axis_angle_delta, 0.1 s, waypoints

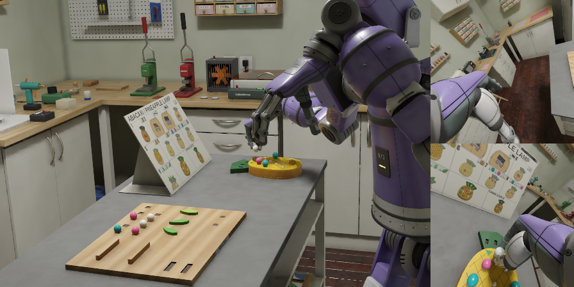R 22 -774 958, 0 0 -100, 47 -88 0, 8, tips 15 30 124, 15 60 125, 7 45 63, -10 43 56. L 427 234 1281, 0 0 -100, -100 0 0, 96, tips 15 12 123, 21 -106 124, 4 -106 125, -13 -107 122. Base. Camera 954 1235 1569, -35 -90 -26, -93 37 -4

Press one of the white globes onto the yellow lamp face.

right position: -4.6 -1.8 -2.6; rotation: 0.11 0.37 -0.92 0.2; gripper: 0.0; thumb: 0.1 1.3 -0.4; index: 0.2 -1.3 -0.4; middle: 0.0 0.0 0.0; ring: 0.0 -0.1 0.1
left position: 0.0 0.0 0.0
base: 0.0 0.0 0.0
